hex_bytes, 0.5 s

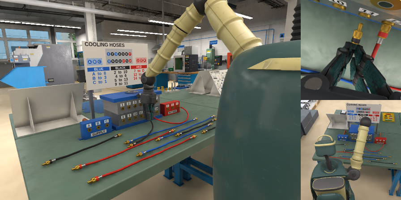R -21 329 1056, -2 100 2, 77 0 63, 9. Base. Camera 391, -1 21 98, 100 3 0

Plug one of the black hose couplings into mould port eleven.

81280E80E800800800FEF800800800
